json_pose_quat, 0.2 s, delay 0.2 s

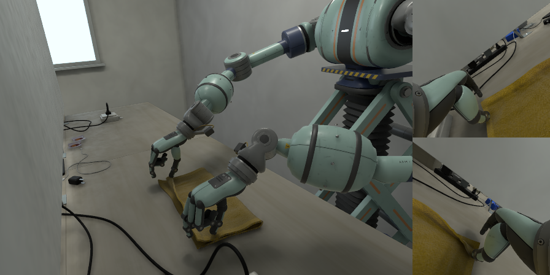R 713 30 778, 24 5 -97, 94 24 25, 24, tips 15 19 124, 15 73 125, 6 43 74, -10 40 66. L 630 315 776, 24 6 -97, -94 -26 -25, 23, tips 15 -20 124, 15 -73 125, 6 -44 73, -10 -40 66. Camera 663 767 1141, -12 -93 -34, -98 16 -8
{"right": {"position": [0.713, 0.030, 0.778], "rotation": [0.082, 0.607, 0.784, 0.096], "gripper": 0.024, "thumb": [0.015, 0.019, 0.124], "index": [0.015, 0.073, 0.125], "middle": [0.006, 0.043, 0.074], "ring": [-0.010, 0.040, 0.066]}, "left": {"position": [0.630, 0.315, 0.776], "rotation": [0.097, -0.789, 0.602, -0.076], "gripper": 0.023, "thumb": [0.015, -0.020, 0.124], "index": [0.015, -0.073, 0.125], "middle": [0.006, -0.044, 0.073], "ring": [-0.010, -0.040, 0.066]}}

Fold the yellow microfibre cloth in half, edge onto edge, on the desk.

{"right": {"position": [0.715, 0.031, 0.819], "rotation": [0.082, 0.607, 0.785, 0.097], "gripper": 0.038, "thumb": [0.015, 0.009, 0.124], "index": [0.015, 0.085, 0.125], "middle": [0.006, 0.044, 0.073]}, "left": {"position": [0.632, 0.315, 0.817], "gripper": 0.038, "thumb": [0.015, -0.008, 0.124], "index": [0.015, -0.085, 0.125], "middle": [0.006, -0.045, 0.073]}}
